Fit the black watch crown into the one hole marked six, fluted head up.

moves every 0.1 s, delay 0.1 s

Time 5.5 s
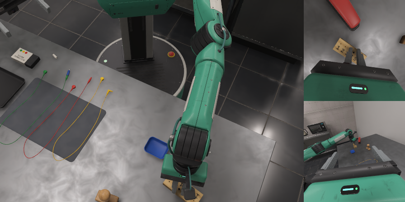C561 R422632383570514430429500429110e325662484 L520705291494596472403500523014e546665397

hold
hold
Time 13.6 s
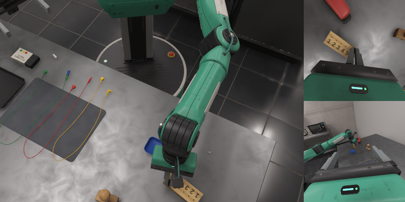C561 R422632383570514430429500429110e325662483 L513705298493596471403500523005e554671397

L501500501
hold
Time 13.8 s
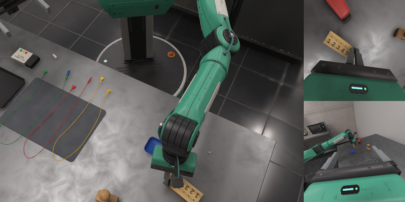C561 R422632383570514430429500429110e325662483 L514705298493596471403500523005e554671397

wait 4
L501499501
hold
hold
hold
L501499501
hold
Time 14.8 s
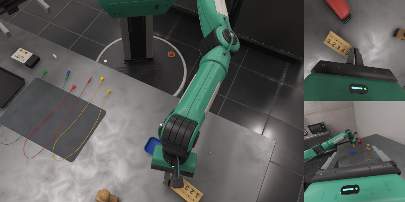C561 R422632383570514430429500429110e325662483 L514705297493596471403500523005e554671397

hold
L500500501
hold
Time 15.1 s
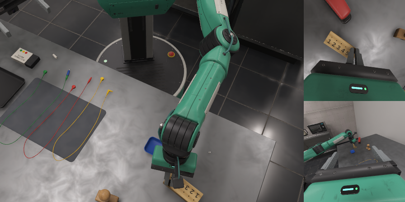C561 R422632383570514430429500429110e325662483 L514705297493596471403500523005e554671397

hold
hold
